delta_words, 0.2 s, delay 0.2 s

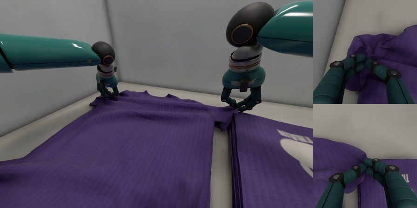R 277 181 301, 40 90 18, 84 -28 -46, 0, tips 0 -5 143, 12 5 145, -12 6 146. L -244 228 491, -29 85 44, 93 37 -10, 0, tips 0 9 146, 12 -7 146, -12 -7 146. Base. Head 10 30. Camera 259, 0 50 87, 100 0 0

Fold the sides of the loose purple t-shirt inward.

R right 2 near 1t500510495i500492496m500491496 L right 8 down 3 near 4t500500500i500500500m500499500 B500500500 E500500
